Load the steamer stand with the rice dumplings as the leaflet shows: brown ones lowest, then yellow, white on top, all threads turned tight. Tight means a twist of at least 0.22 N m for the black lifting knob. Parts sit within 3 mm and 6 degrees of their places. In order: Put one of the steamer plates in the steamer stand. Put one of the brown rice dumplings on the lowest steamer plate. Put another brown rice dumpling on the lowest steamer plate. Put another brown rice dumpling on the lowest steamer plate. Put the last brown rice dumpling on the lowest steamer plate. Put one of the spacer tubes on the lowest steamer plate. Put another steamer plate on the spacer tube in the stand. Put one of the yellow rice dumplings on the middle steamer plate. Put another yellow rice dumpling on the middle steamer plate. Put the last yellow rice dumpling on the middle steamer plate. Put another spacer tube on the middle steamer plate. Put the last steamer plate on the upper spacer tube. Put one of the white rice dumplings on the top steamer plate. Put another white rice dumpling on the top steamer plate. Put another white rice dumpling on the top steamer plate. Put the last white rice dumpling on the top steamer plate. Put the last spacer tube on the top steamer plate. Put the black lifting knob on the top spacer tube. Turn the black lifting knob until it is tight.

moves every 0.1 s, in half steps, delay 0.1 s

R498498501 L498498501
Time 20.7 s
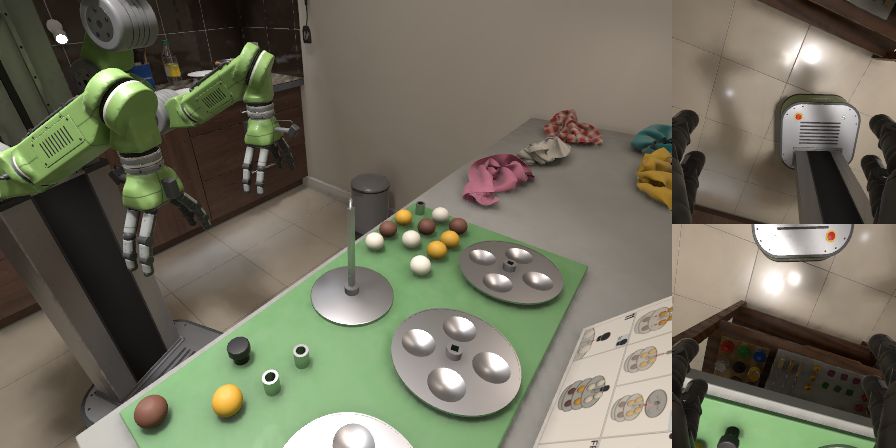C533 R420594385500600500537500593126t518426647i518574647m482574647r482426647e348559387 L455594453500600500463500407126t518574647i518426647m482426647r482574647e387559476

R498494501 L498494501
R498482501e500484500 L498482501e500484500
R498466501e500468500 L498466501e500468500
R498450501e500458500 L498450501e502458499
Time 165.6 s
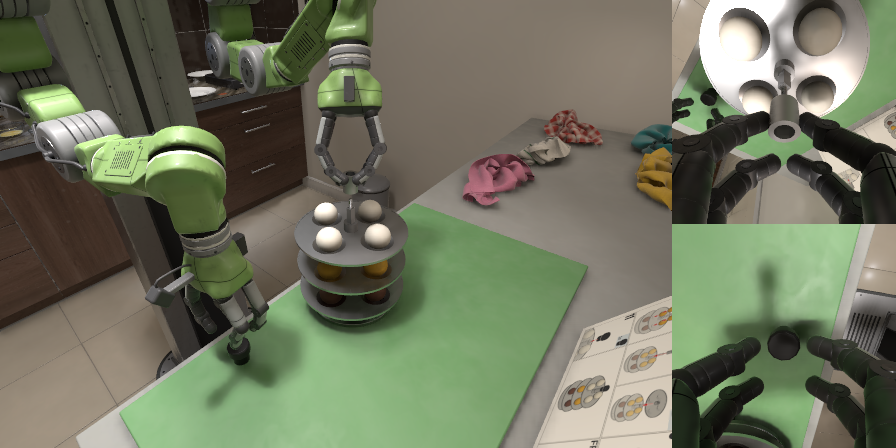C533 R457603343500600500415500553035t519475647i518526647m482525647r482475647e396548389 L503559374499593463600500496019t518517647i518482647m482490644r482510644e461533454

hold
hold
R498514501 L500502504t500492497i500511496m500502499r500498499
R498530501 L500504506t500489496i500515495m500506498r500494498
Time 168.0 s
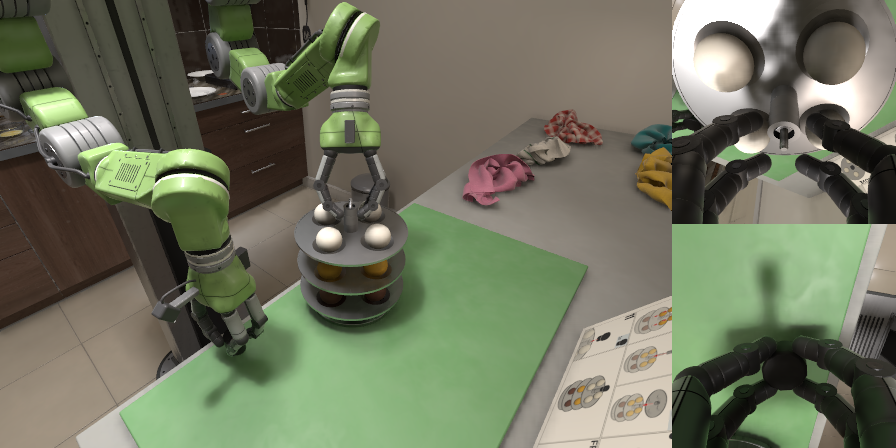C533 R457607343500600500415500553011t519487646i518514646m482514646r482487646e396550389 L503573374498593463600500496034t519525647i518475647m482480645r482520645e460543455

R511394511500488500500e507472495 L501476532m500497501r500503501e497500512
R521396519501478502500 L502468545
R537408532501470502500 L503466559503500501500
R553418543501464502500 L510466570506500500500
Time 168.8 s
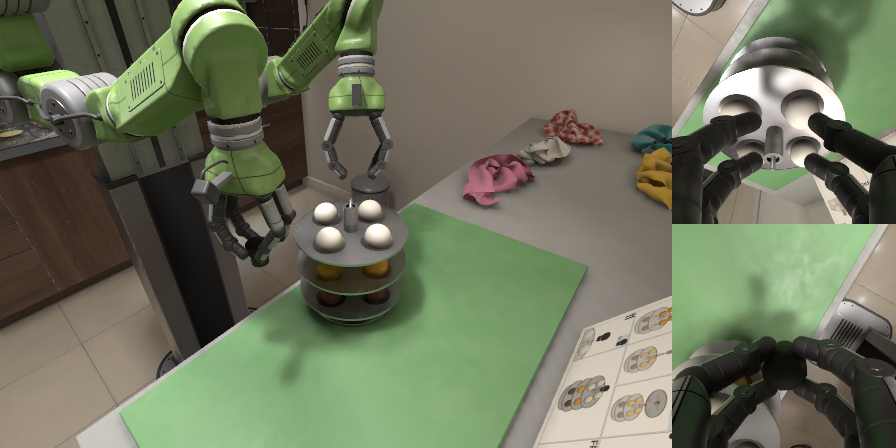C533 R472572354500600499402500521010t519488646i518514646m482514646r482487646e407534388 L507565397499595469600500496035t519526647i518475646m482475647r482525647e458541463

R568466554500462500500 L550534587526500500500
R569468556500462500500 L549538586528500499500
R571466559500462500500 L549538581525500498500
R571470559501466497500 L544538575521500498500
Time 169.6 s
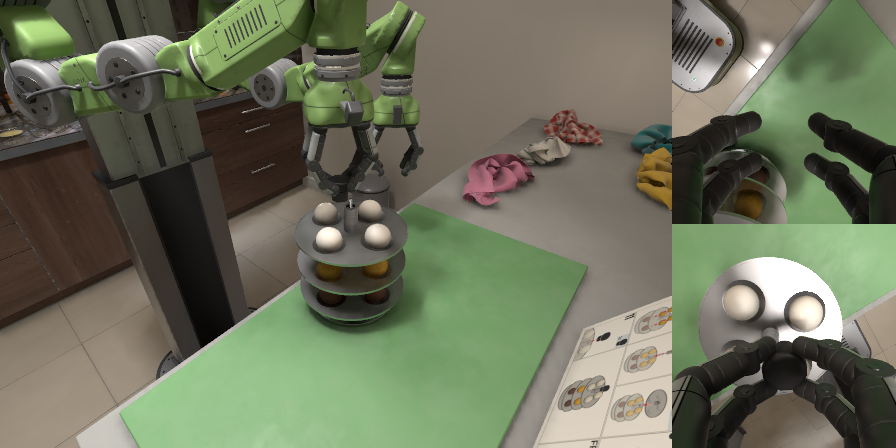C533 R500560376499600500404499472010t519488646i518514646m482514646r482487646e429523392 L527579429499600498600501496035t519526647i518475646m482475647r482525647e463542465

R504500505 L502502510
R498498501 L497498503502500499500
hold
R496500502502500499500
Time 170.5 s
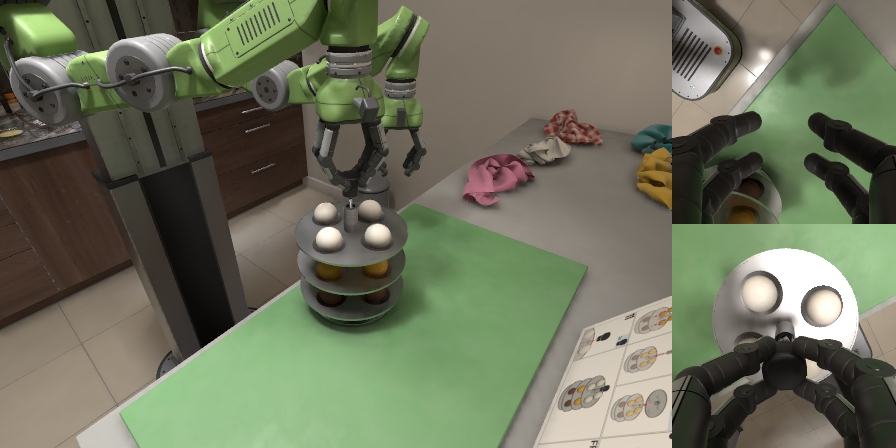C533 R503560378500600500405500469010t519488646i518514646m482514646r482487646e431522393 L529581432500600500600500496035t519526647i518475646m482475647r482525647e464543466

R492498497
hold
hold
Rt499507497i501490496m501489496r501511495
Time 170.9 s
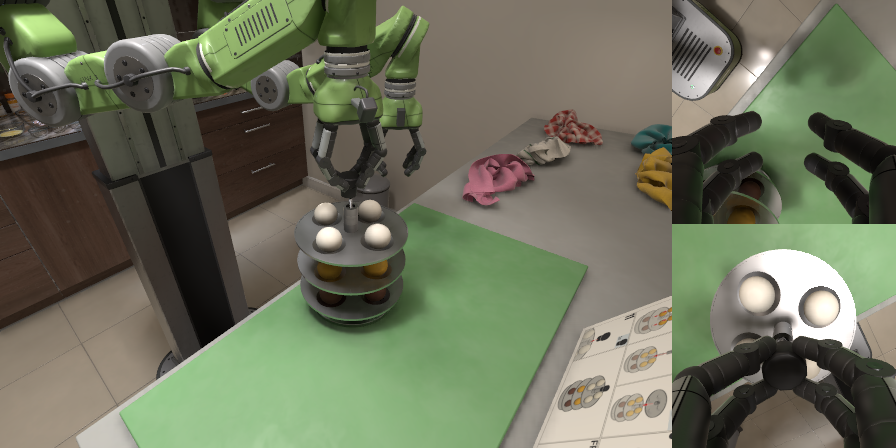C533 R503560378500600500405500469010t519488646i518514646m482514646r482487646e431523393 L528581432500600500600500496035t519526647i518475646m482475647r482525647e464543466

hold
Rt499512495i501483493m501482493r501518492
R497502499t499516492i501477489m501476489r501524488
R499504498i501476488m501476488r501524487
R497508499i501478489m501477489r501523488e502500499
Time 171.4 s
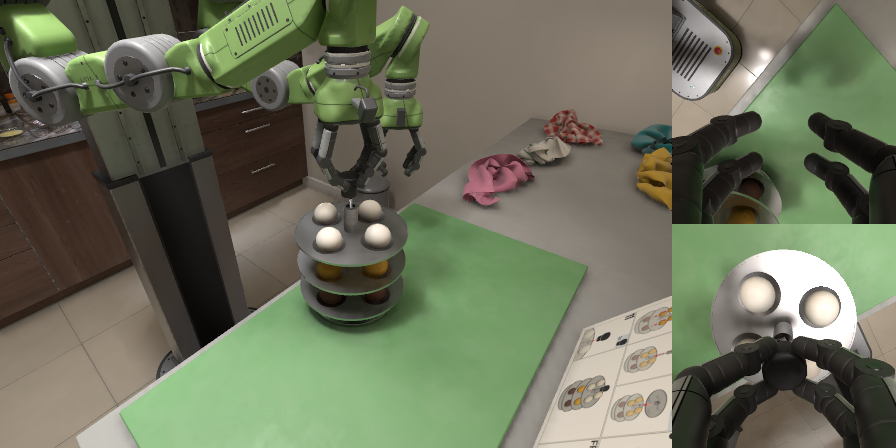C533 R503561378500600500405500469009t519488646i518513645m482513646r482488646e431523393 L529581432500600500600500496035t519526647i518475646m482475647r482525647e464543466

R497510499i501478490m501478490r501522489e500500500
R496510500i501478490m501478489r501522489e500504500
R496510502e502508499
R496508500e500506500 L497498499
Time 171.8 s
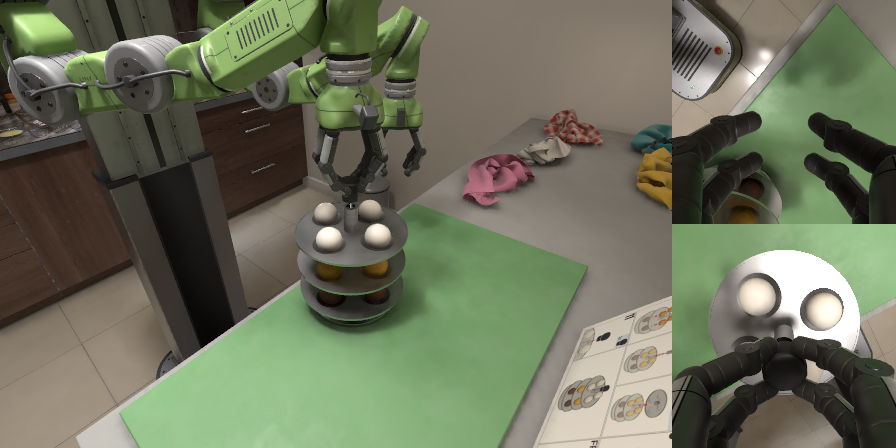C533 R503563378500600500405500469009t519489645i518513645m482513646r482488645e431523393 L528581432500600500600500496035t519526647i518475646m482475647r482525647e464543466

R496508500
R496506500
R496504500
hold
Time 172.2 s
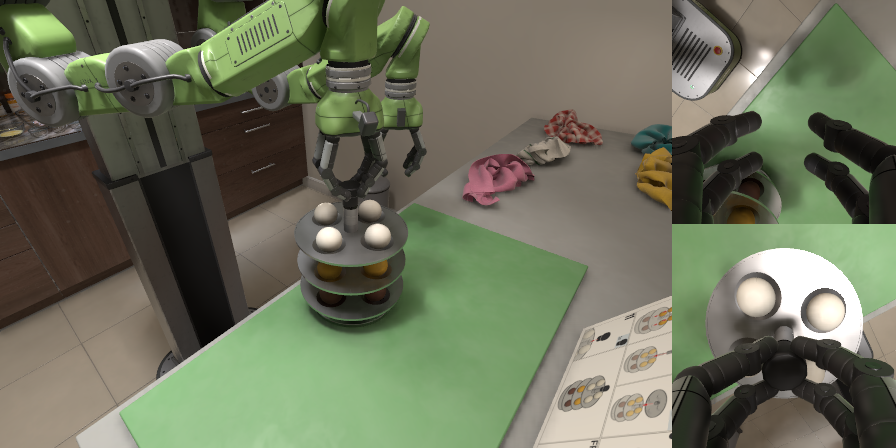C533 R503565378500600500405500469008t519488645i518513645m482513645r482488645e430525393 L529581432500600500600500496035t519526647i518475646m482475647r482525647e464543466

R496500500
hold
hold
R496500500500548500500i501479490m501478490r501522489
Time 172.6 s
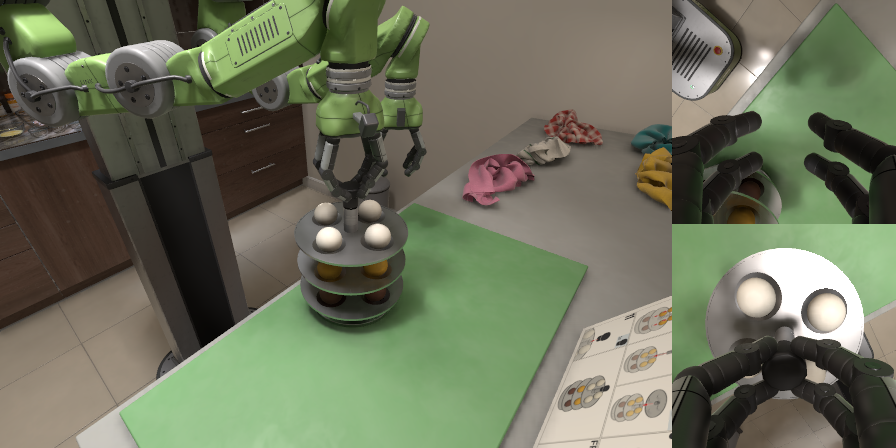C533 R503565378500600500405500469008t519488645i518513645m482513645r482488645e430525393 L529581432500600500600500496035t519526647i518475646m482475647r482525647e464543466

R496500500500596500500i501479490m501478490r501522489
R496500500500616500500i501479490m501478490r501522489
R496500500500616500500i501479490m501478490r501522489
R496500500500618500500i501479490m501478490r501522489
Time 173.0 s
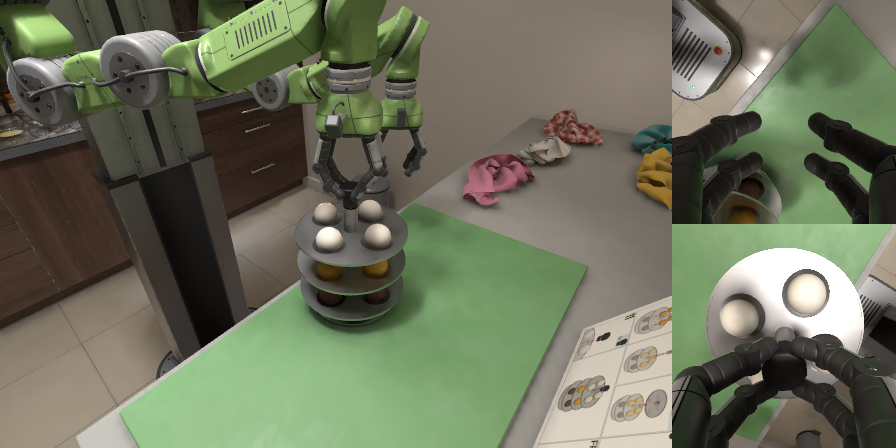C533 R503565378500600500406500533008t519488645i518513645m482513645r482488645e429521393 L529581432500600500600500496035t519526647i518475646m482475647r482525647e464543466

R496500500500618500500t499515493i501479490m501478490r501522489
R496500500500618500500i501479490m501478490r501522489e500488500
R496500500500618500500i501479490m501478490r501522489e502498499
R496500500500618500500i501479490m501479490r501522489e502500499
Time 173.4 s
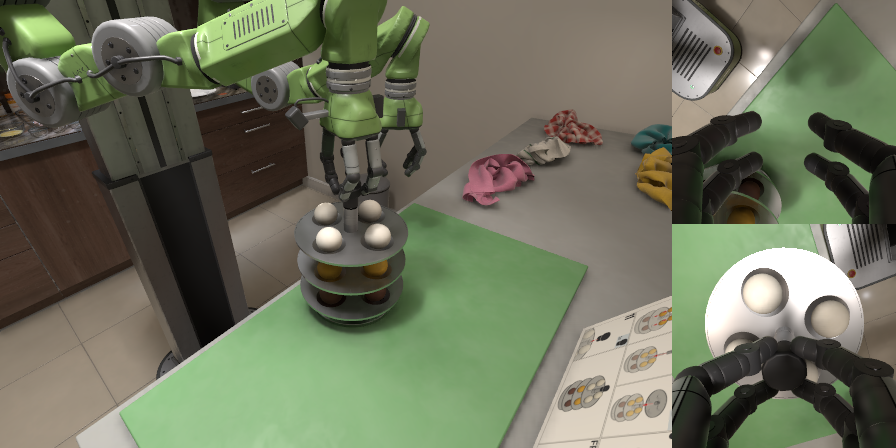C533 R503565378500600500464500593008t519488645i518513645m482513645r482488645e428517393 L529581432500600500600500496035t519526647i518475646m482475647r482525647e464543466

R496500500500618500500i501479490m501479490r501522489e502502499
R496500500500618500500i501479490m501479490r501521489e502502499
R496500500500618500500t499514493i501479490m501479490r501521489e502500499
R496500500500618500500i501479490m501479490r501521489e502500499
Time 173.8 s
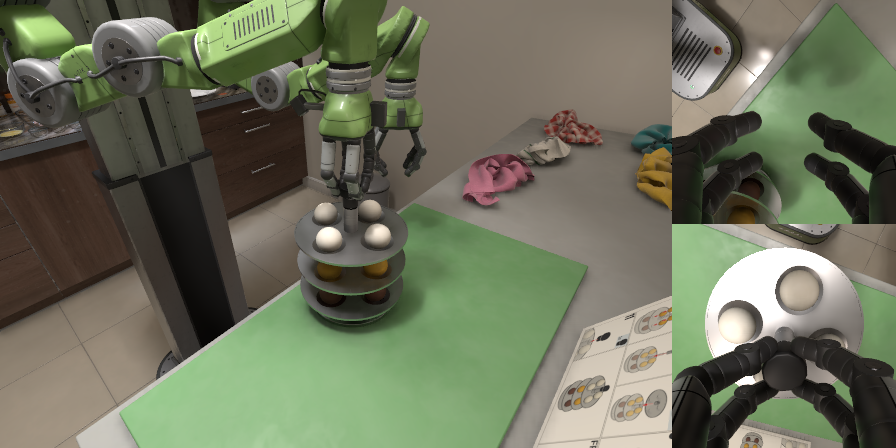C533 R503565378500600500547500588008t519488645i518513645m482513645r482488645e428517393 L529581432500600500600500496035t519526647i518475646m482475647r482525647e464543466

R496500500502618499500i501479490m501478490r501521489e502502499
R496500500502618499500t499515493i501478489m501478489r501522489e502500499
R496500500500618500500i502478489m502478489r501522489e502500499
R496500502500618500500i502478489m502478489r502522489e502502499
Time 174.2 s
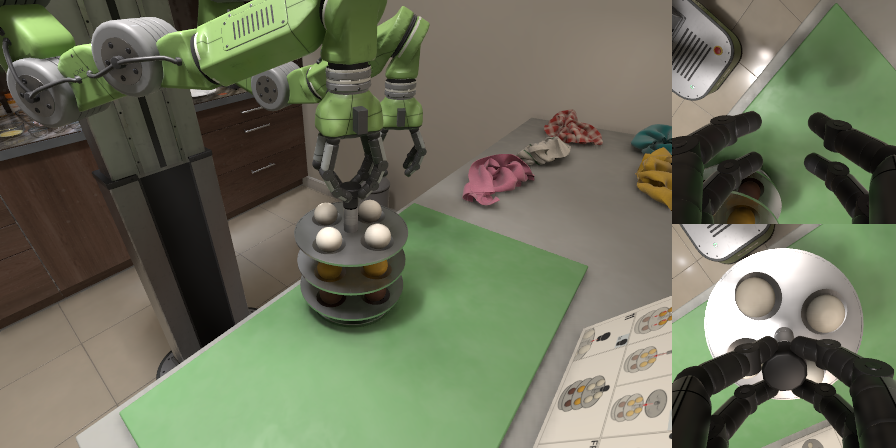C533 R503565378500600500598500522008t519488645i518513645m482513645r482488645e428517393 L529581432500600500600500496035t519526647i518475646m482475647r482525647e464543466

R496500500500618500500i502478489m502478489r502522489e502500499
R497500499500618500500i502478489m502478489r502522489e502500499
R497500499500618500500i502478489m502478489r502522489e502502499
R496500500499620498500i502479490m502478490r502522489e500502500
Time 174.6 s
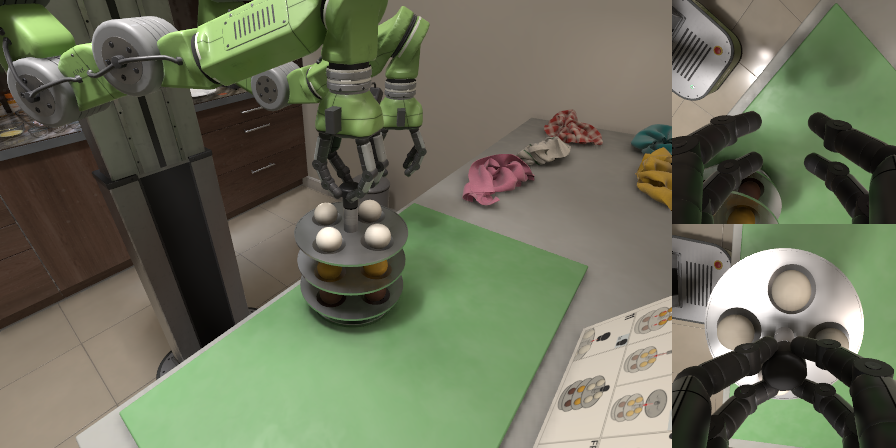C533 R503565378499600500580500440008t519488645i518513645m482513645r482488645e429517393 L529581432500600500600500496035t519526647i518475646m482475647r482525647e464543466

R496500500499620498500i502478489m502478489r502522489e500500500
R496500500500618500500i502478489m502478489r502522489e502502499
R496500500500618500500i502478489m502478489r502522489e504502498
R496500500500618500500i502478489m502478489r502522489e502500499
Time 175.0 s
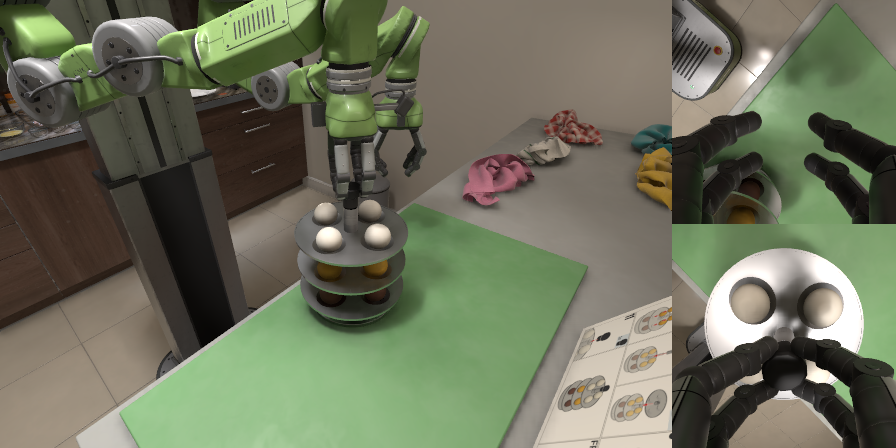C533 R503565378500600500507500400008t519488645i518513645m482513645r482488645e429517393 L529581432500600500600500496035t519526647i518475646m482475647r482525647e464543466

R496500500499610498500i502478489m502478489r502522489
R496500500499570498500i502478489m502478489r502522489
R496500500500528500500i502478489m502478489r502522489
Ri502478489m502478489r502522489
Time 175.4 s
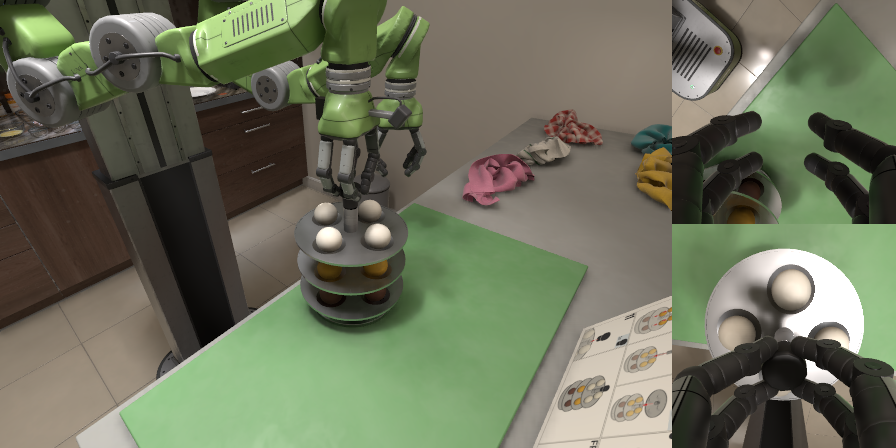C533 R503565378500600500446500416008t519488646i518513645m482513645r482488645e428516393 L529581432500600500600500496035t519526647i518475646m482475647r482525647e464543466

Ri502478489m502478489r502522489
Rt499511495i501483493m501483493r501517493
R496498500t500504499i500494498m500494498r500506498
Rt500499500i500501500m500501500r500499500
R496496500t500499500i500501500m500501500e504506498
Rt500499500i500501500m500502500r500499500
Rt500498500i500502500m500502500r500499500
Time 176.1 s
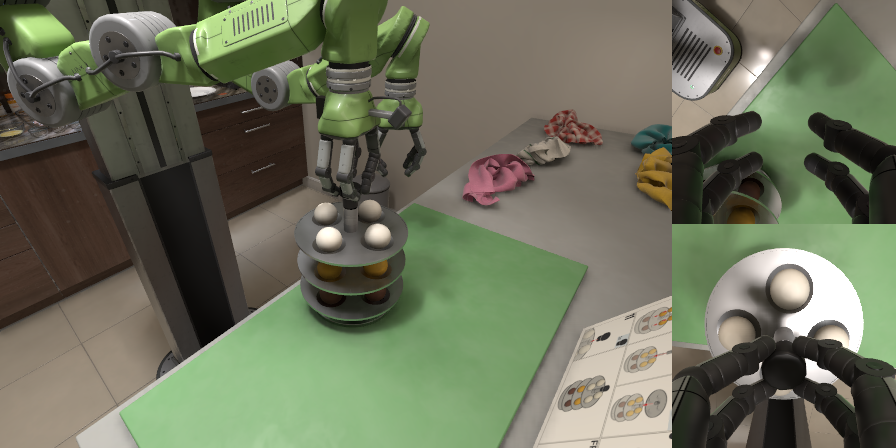C533 R503565378500600500446500416012t519486646i518515646m482514646r482486646e428516393 L529581432500600500600500496035t519526647i518475646m482475647r482525647e464543466

R496496500500492500500t499494500i500506500m500506500r500495500
R496496500500452500500t499491500i500509500m500509500r500491500
R498496501500408500500t499490500i500509500m500507500r500490500
R498498501500386500500t500495500i500504500r500495500
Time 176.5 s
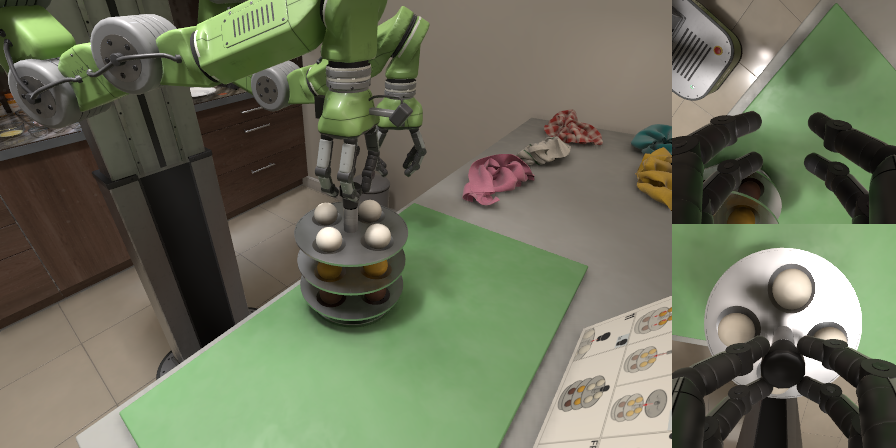C533 R503565378499600500458500409023t519480646i518520646m482520646r482481646e428516393 L529581432500600500600500496035t519526647i518475646m482475647r482525647e464543466

R497500499500384500500t500499500
R496500500502382499500i500499501m500500501
R496498500502382499500r500501501
R497498499500382500500t500501500
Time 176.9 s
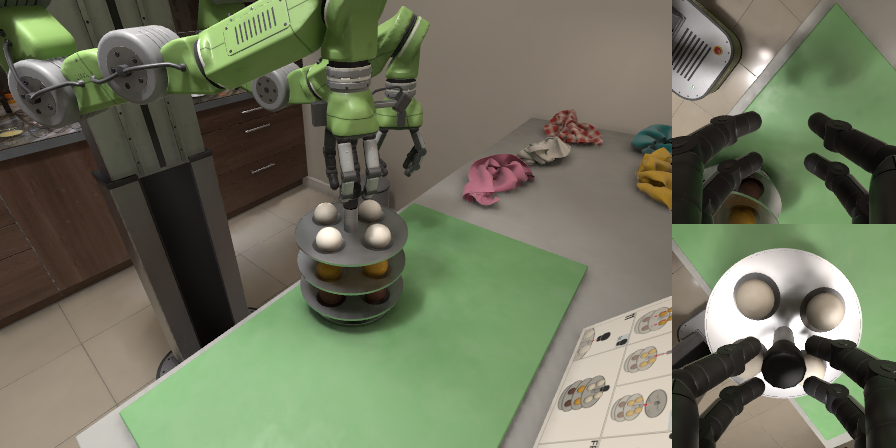C533 R503565378500600500540500408032t519476646i518524646m482524646r482476646e429520393 L529581432500600500600500496035t519526647i518475646m482475647r482525647e464543466

R497500499500384500500e504508500
R496498502500382500500
R496498502500382500500e502500499
R497498499500384500500e504498498
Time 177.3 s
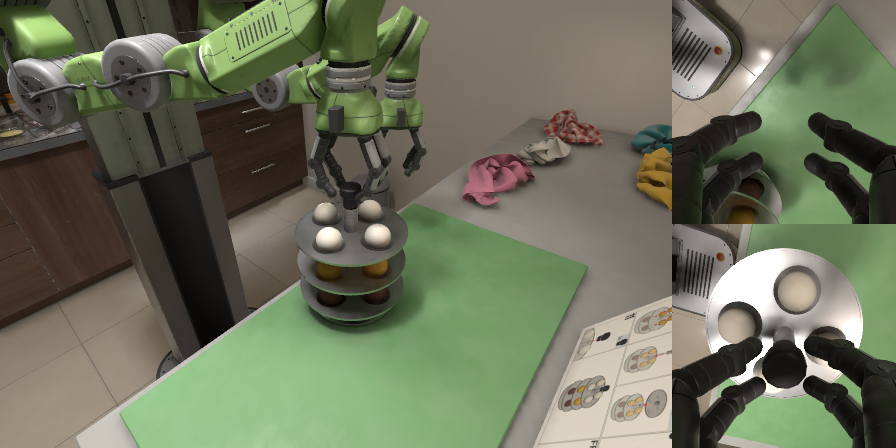C533 R503565378500600500595500470031t519476646i518523647m482523647r482477647e430523393 L529581432500600500600500496035t519526647i518475646m482475647r482525647e464543466

R497500499500384500500e504498498
R496500500500382500500e502500499
R496498500500382500500e500500500
R496498500500382500500e502498499
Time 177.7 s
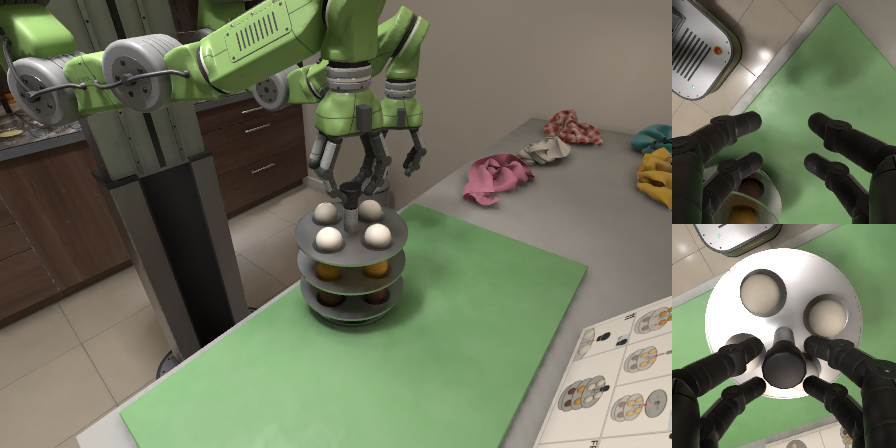C533 R503565378500600500585500552031t519477646i518523647m482523647r482477647e430523393 L529581432500600500600500496035t519526647i518475646m482475647r482525647e464543466

R498498501500382500500
R498498501500382500500e504502498
R496500500500382500500e502502499
R496500500500382500500e502500499
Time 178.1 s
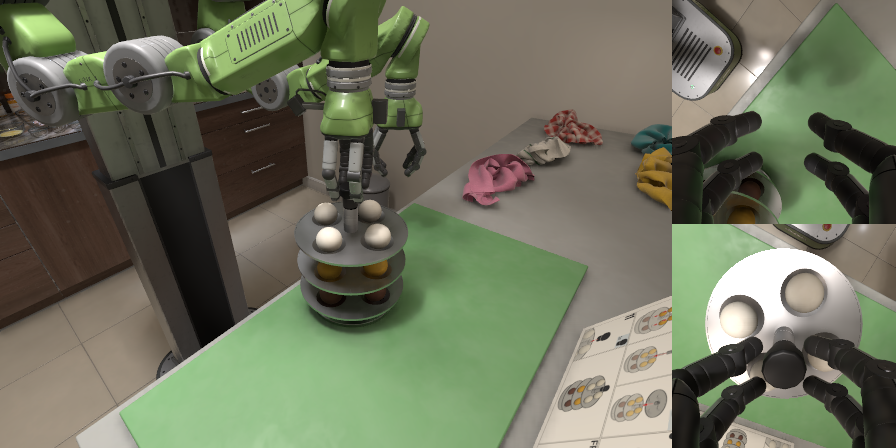C533 R503565378500600500515500599031t519477646i518523647m482523647r482477647e430523393 L529581432500600500600500496035t519526647i518475646m482475647r482525647e464543466

R496500500500382500500e502500499
R498496501499384498500e502496499
R496498500499382498500e502500499
R496498500500382500500e502502499
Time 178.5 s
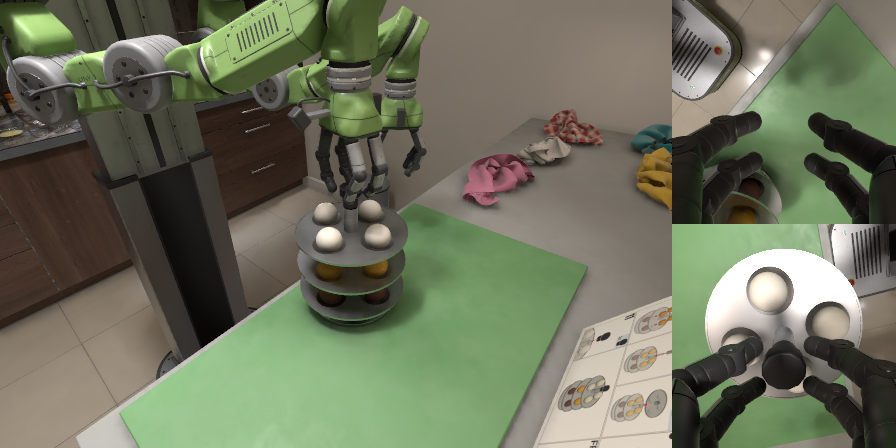C533 R503565378500600500435500576031t519477646i518523647m482523647r482477647e430523393 L529581432500600500600500496035t519526647i518475646m482475647r482525647e464543466

R496498500500382500500e504500498
R498498501500382500500
R496500502500382500500t500502501i500497500m500497500r500504500
R496498500499382498500t500508501i500491500m500491500r500506500
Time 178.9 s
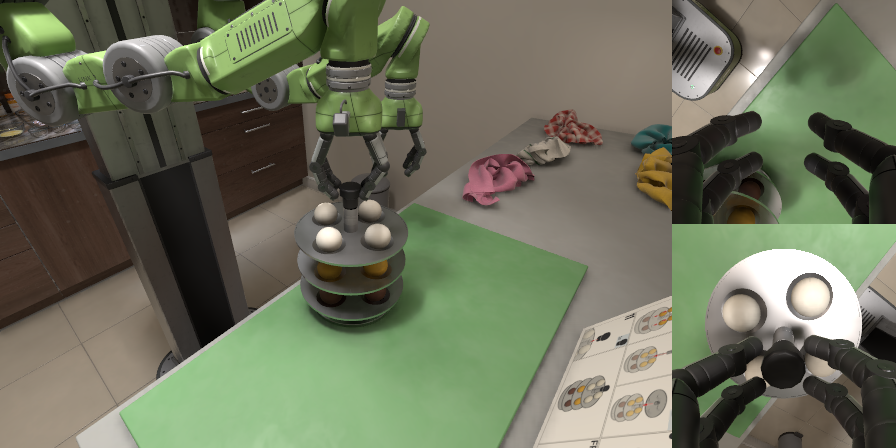C533 R503565378499600500400499501031t519477646i518523647m482523647r482477647e430523393 L529581432500600500600500496035t519526647i518475646m482475647r482525647e464543466

R497498499499390498500t500511500i500494500m500494500r500506500
R497498499500430500500t500506500i500494500m500494500r500506500
Ri500495500m500495500r500506500
R496500500t500508496i500488495m500488495r500512495
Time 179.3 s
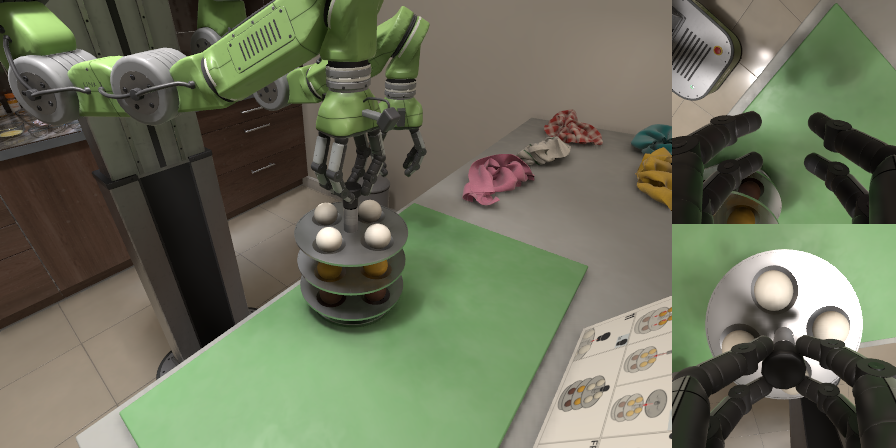C533 R503565378500600500425500434015t519485647i518517647m482517647r482483647e431527392 L529581432500600500600500496035t519526647i518475646m482475647r482525647e464543466

Rt500514494i500481491m500480491r500519491
Ri500484492m500482491r500517491
R496500502t499510496i500486494m500486494r500515494
Ri500487494r500514494
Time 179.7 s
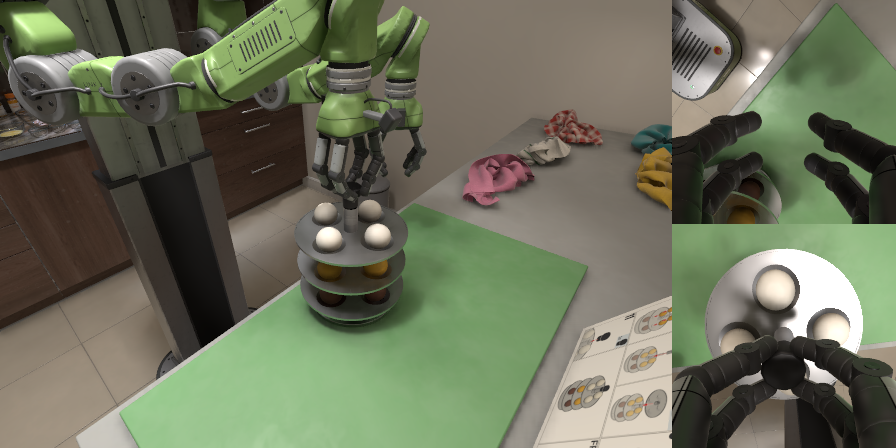C533 R503565378500600500425500433008t519488646i518513646m482513646r482486646e431527392 L529581432500600500600500496035t519526647i518475646m482475647r482525647e464543466

hold
Rt499510495i500485493m500485493r500516493
Rt499509496i500487494m500487494r500513494
R496500500500508500500t499510495i500485493m500485493r500515493
R496498500500548500500t499512495i500482492m500482492r500519492
R496498500500590500500t499515493i500479490m500478490r500522490
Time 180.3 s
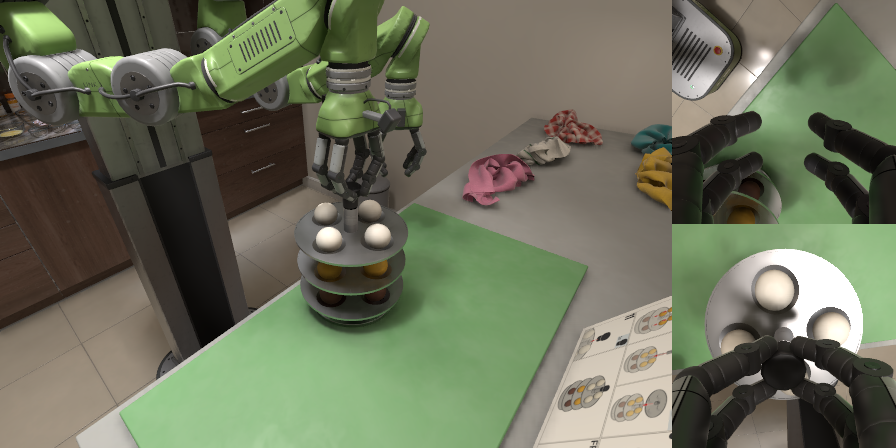C533 R503565378500600500422500438008t519488646i518512645m482513645r482486646e431528393 L529581432500600500600500496035t519526647i518475646m482475647r482525647e464543466

R496498500500612500500t499516493i500478489m500477489r500523489
R496498500500618500500
R496498500500620500500m500478489r500522489
R496498500499620498500t499514493i500479490m500479490r500521490
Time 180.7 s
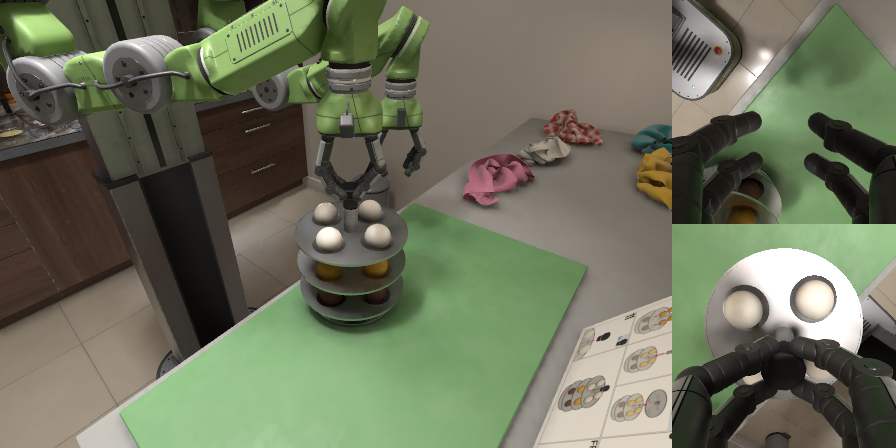C533 R503565378500600500401500514007t519489646i518512645m482512645r482487646e430523393 L529581432500600500600500496035t519526647i518475646m482475647r482525647e464543466

R496498500499618498500t499513493i500480490m500480490r500520490
R496498500500618500500t499513494i500481491m500481491
R497498499502618499500e502488499
R497498499500618500500
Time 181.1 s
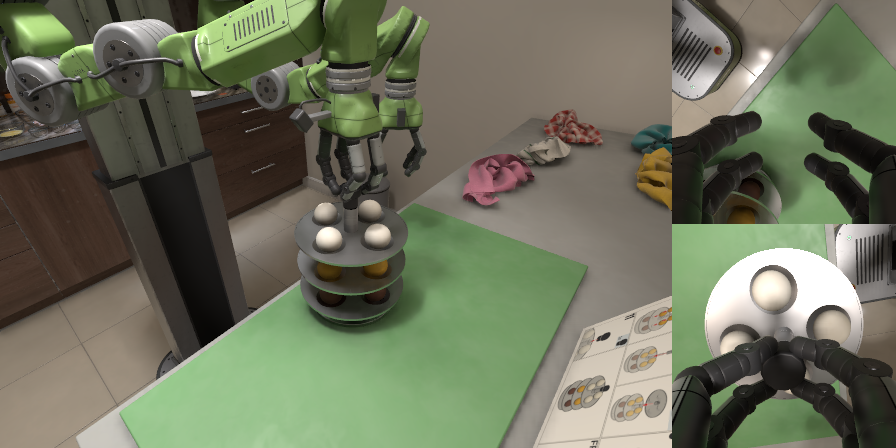C533 R503565378500600500447500584007t519489645i518512645m482512645r482487645e428518393 L529581432500600500600500496035t519526647i518475646m482475647r482525647e464543466

R496498500500618500500m501480490e502496499
R496498500500620500500e502502499
R496498500500620500500e502502499
R496498500500618500500e502498499
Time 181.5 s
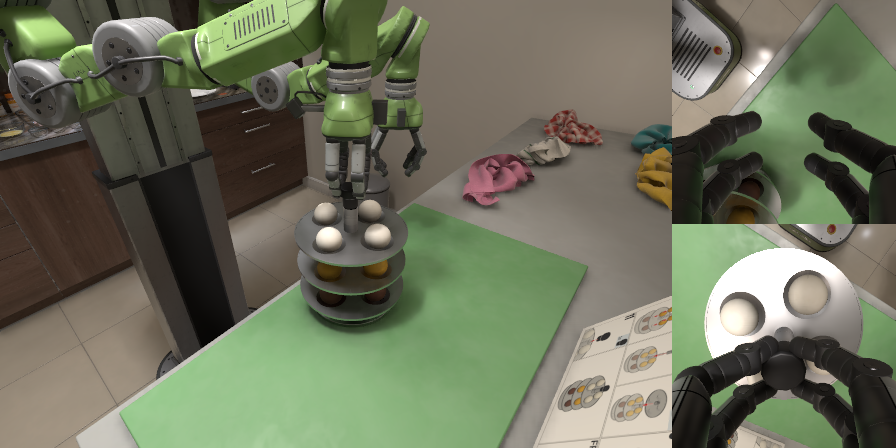C533 R503565378500600500530500595007t519489645i518512645m482512645r482487645e428517393 L529581432500600500600500496035t519526647i518475646m482475647r482525647e464543466

R496498500499618498500e502500499
R496498500499620498500e501500497
R496498500502620499500e501498497
R496498500502618499500e503500497
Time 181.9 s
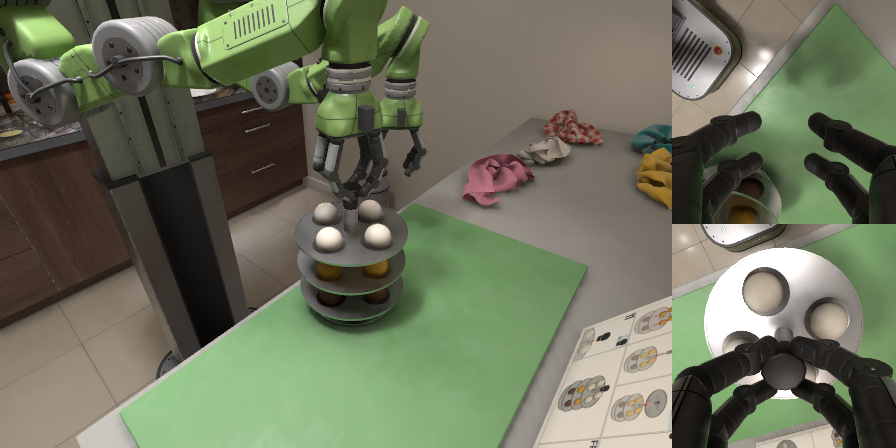C533 R503565378500600500592500539007t519489645i518512645m482512645r482487645e428517393 L529581432500600500600500496035t519526647i518475646m482475647r482525647e464543466

R496498500500618500500e502502499
R496498500500620500500e502500499
R496498500500620500500e502500499
R496498500499618498500e502502499
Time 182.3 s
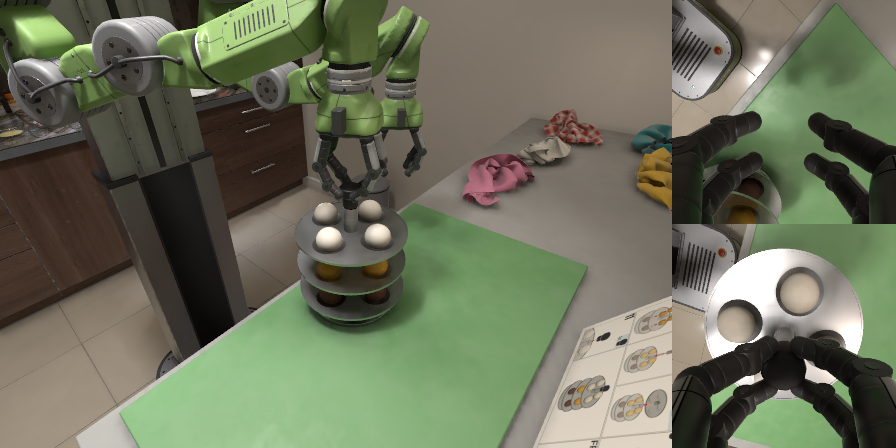C533 R503565378500600500589500455007t519489645i518512645m482512645r482487645e429517393 L529581432500600500600500496035t519526647i518475646m482475647r482525647e464543466

R496498500500618500500e500500500
R496498500500620500500e502498499
R496498500500620500500e502500499
R496498500500618500500e500498500
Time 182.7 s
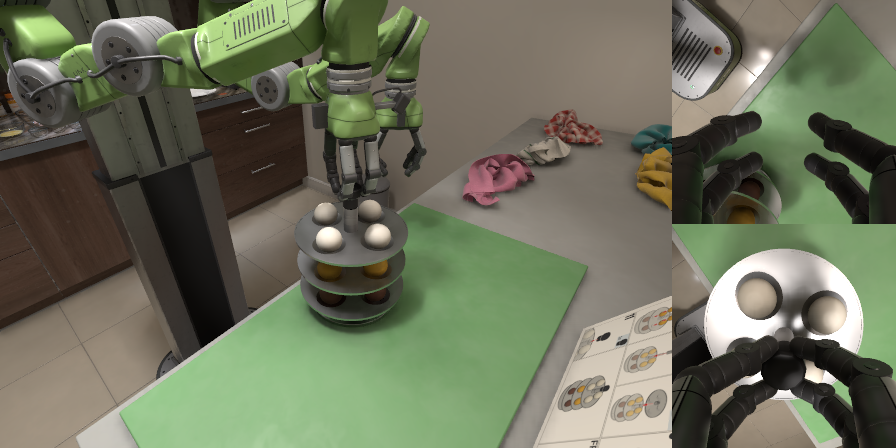C533 R503565378500600500524500403007t519489645i518512645m482512645r482487645e429517393 L529581432500600500600500496035t519526647i518475646m482475647r482525647e464543466

R496498500500618500500e502500499
R496498500500612500500
R496498502500572500500
hold
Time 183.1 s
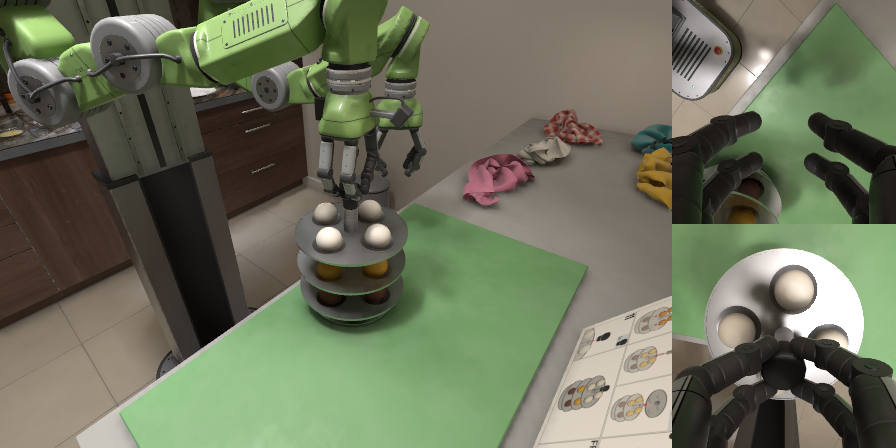C533 R503565378500600500447500415007t519489645i518512645m482512645r482487645e428516393 L529581432500600500600500496035t519526647i518475646m482475647r482525647e464543466

Rt498511495i501484493m501483493r501517493
Rt498509496i501488495m501487494r501513494
Ri501488495m501487494r501513494
Ri501487495m501487494r501513494
Rt499509496i501487495m501486494r501514494
Ri501486494m501485494r501514494
Ri501486494m501485494r501514494
Ri501486494m501485494r501514494
Ri501486494m501485494r501514494
Ri501486494m501485494r501514494
R496498502t499505498i501493497m501492497r501507497
Rt499500500i500499500m500499500r500501500
R496496502t500499500i500501500m500501500r500499500
Rt500498500i500501500m500501500r500499500
Rt500498500i500502500m500502500r500498500
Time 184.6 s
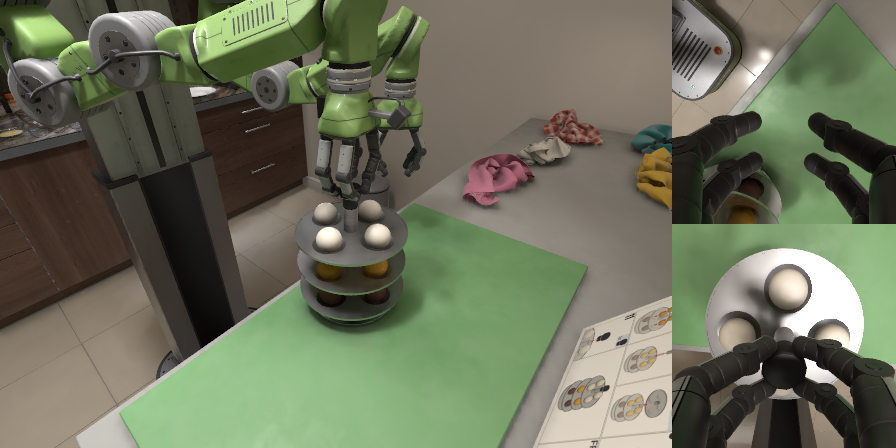C533 R503565378500600500443500418011t519487646i518514646m482515646r482485646e428515393 L529581432500600500600500496035t519526647i518475646m482475647r482525647e464543466

Rt500497500i500502500m500502500r500497500
R496498500500476500500t499491500i500508500m500508500r500491500
R496498500500430500500t499489500i500509500m500510500r500493500
R496498500499394498500t499493500i500508500m500508500
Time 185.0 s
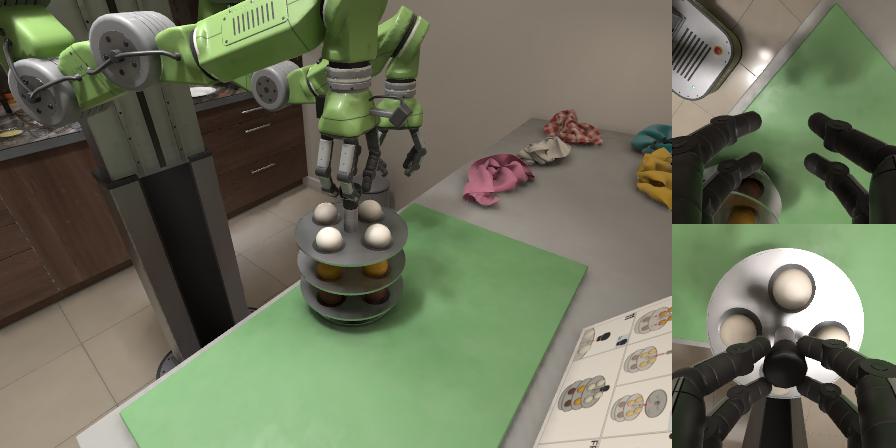C533 R503565378500600500454500411023t519480646i518520646m482520646r482480646e428515393 L529581432500600500600500496035t519526647i518475646m482475647r482525647e464543466

R497498499499382498500t500498500i500503500m500502500
R497500499500382500500
R498498501500382500500i500499500
R497498499500382500500
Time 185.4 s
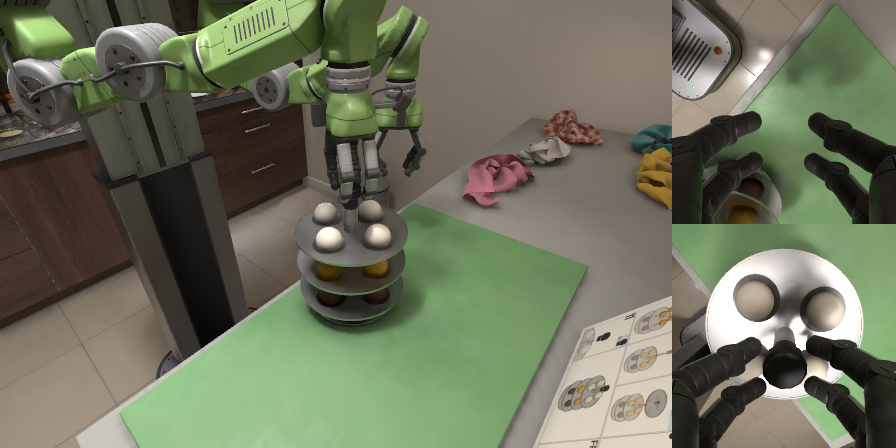C533 R503565378500600500536500407033t519476646i518525646m482524646r482477646e429519393 L529581432500600500600500496035t519526647i518475646m482475647r482525647e464543466

R496498500500382500500
R496498500500382500500
R496500502500382500500e504508498
R498500501500382500500e504500498
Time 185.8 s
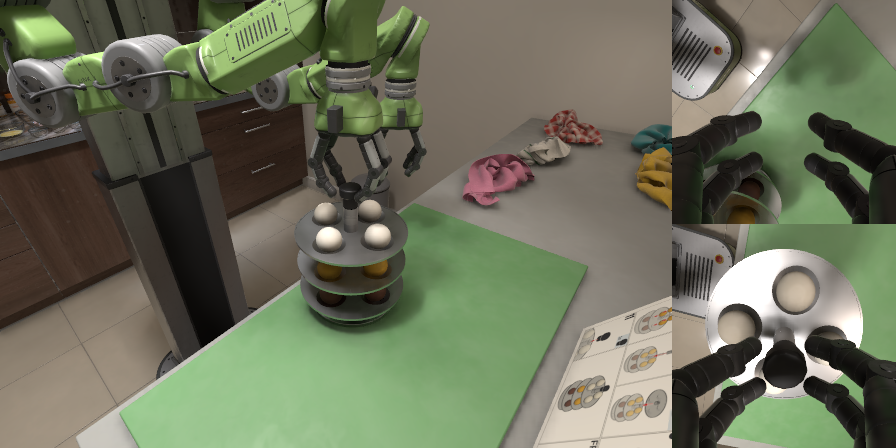C533 R503565378500600500594500467032t519476646i518524646m482524646r482477646e430523393 L529581432500600500600500496035t519526647i518475646m482475647r482525647e464543466

R497498499500382500500e502498499
R496498500500382500500e502498499
R496498500500382500500e502498499
R496498500500382500500
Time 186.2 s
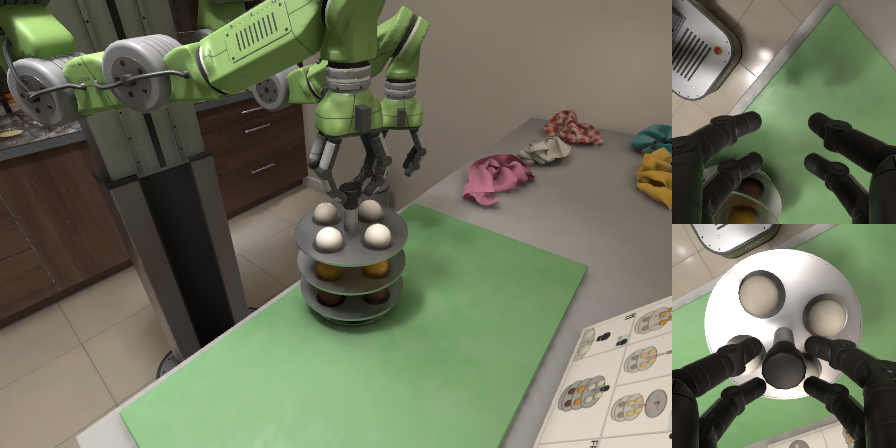C533 R503565378500600500586500550032t519476646i518524646m482524646r482477646e430523393 L529581432500600500600500496035t519526647i518475646m482475647r482525647e464543466

R497498499500382500500e504502498
R497500499500382500500e504496498
R498498501500382500500e502498499
R496498502499382498500e502502499
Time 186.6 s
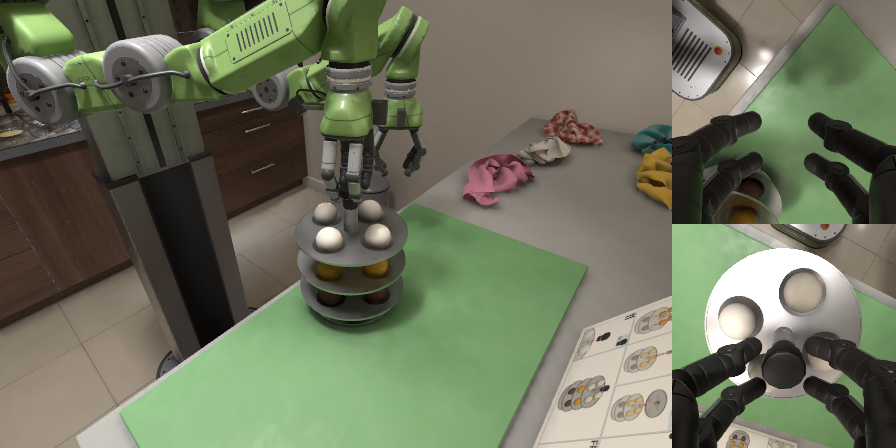C533 R503565378500600501518500598032t519476646i518524646m482524646r482477646e430523393 L529581432500600500600500496035t519526647i518475646m482475647r482525647e464543466

R496498502499382498500e502502499
R496500500500382500500e502500499
R496498500498382501500e504498498
R496498500500382500500e502498499
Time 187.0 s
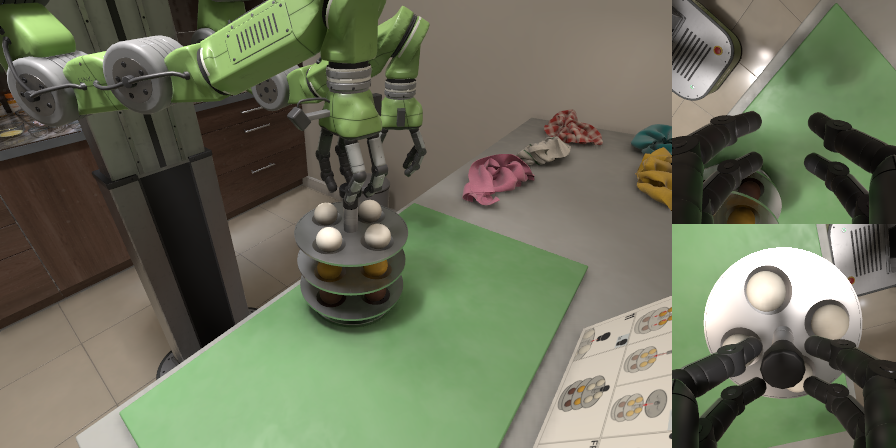C533 R503565378500600500437499578032t519476646i518524646m482524646r482477646e430523393 L529581432500600500600500496035t519526647i518475646m482475647r482525647e464543466

R496498500500382500500e502502499
R497500499499382498500e504504498
R498498501499382498500
R496498502500382500500t500504500i500495500m500495500r500505500
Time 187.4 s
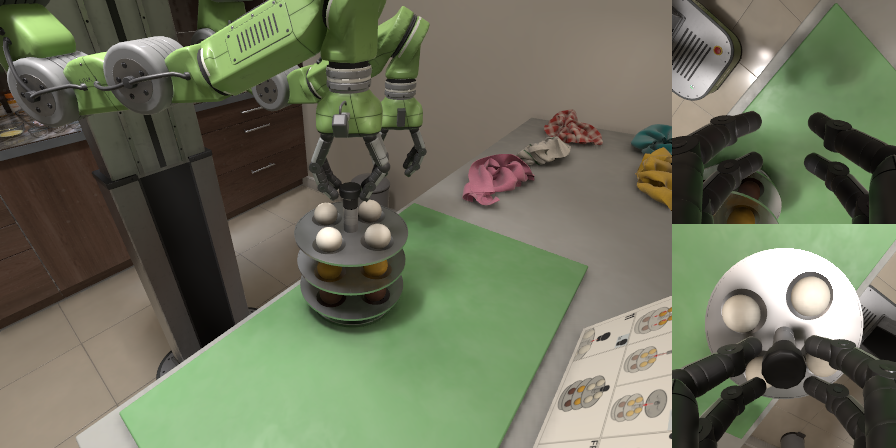C533 R503565378500600500400500503032t519476646i518524646m482524646r482477646e430523393 L529581432500600500600500496035t519526647i518475646m482475647r482525647e464543466

R496498500500382500500t500510500i500490500m500490500r500510500
R496500500500408500500t500511500i500490500m500490500
R497498499500454500500t500506498i500490497m500490497r500510497
Rt500515493i500477489m500477489r500523489
